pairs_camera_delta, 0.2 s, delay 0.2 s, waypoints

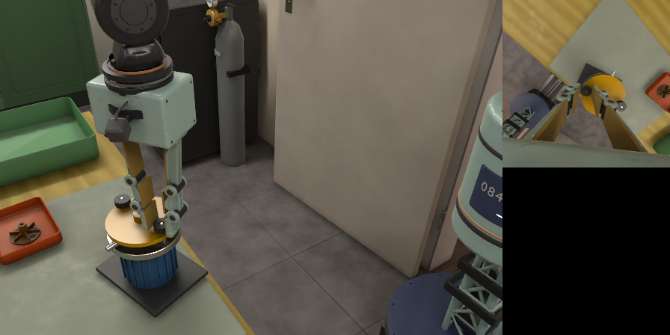R -146 79 749, 1 82 57, -92 -21 32, 32. Camera 671, 0 -82 -57

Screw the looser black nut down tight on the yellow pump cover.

position x=+0 y=+1 z=+0 rotation rx=-0.1 ry=-32.6 rz=-22.5
